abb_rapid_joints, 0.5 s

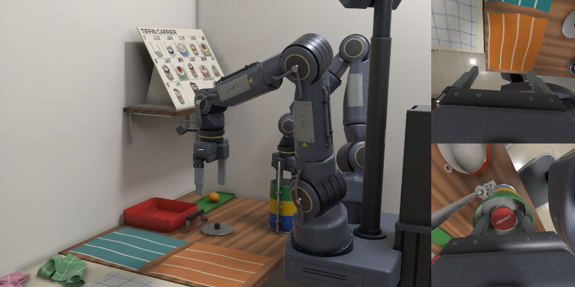R joints -35 9 -32 135 -24 41 140, 296 -211 133, 0 0 -100, -88 48 0, 62. L joints -23 0 -16 116 -21 68 16, 339 236 247, 0 0 -100, 0 -100 0, 110. Torso joints 517. Base. Camera -339 1480 625, 46 -87 -18, -88 -47 1
T_ROB_R: MoveAbsJ [-34.7,9.2,-31.6,134.8,-23.6,41.0,140.4], vmax, fine, tool0;
T_ROB_R: g_MoveTo 61.9;
T_ROB_L: MoveAbsJ [-23.2,-0.2,-15.6,115.9,-21.4,68.3,16.3], vmax, fine, tool0;
T_ROB_L: g_MoveTo 110.0;
Set_torso [516.8];
Set_base [0.0,0.0,0.0];

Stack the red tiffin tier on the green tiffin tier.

T_ROB_R: MoveAbsJ [-36.4,4.5,-30.6,133.3,-24.2,47.2,140.2], vmax, fine, tool0;
T_ROB_R: g_MoveTo 61.7;
Set_base [0.0,0.1,0.0];
